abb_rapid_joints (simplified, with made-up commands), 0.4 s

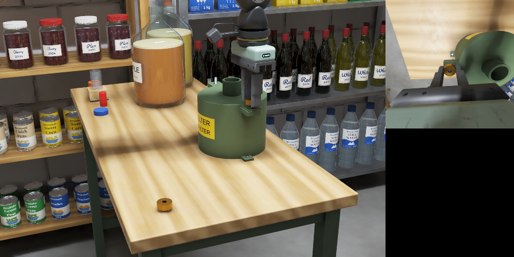R joints -18 59 -29 61 27 66 -13, 712 47 151, 0 0 -100, -6 100 0, 29. Torso joints 492. Camera 272 -858 462, 30 89 -35, 94 -33 -2
MoveAbsJ [-17.8,58.9,-28.8,61.2,27.1,65.8,-13.4], v10, fine, tool0;
g_MoveTo 28.6;
Set_torso [492.2];

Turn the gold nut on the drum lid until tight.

MoveAbsJ [-22.4,61.1,-38.9,61.6,36.4,68.1,36.4], v150, fine, tool0;
g_MoveTo 24.6;
Set_torso [490.4];
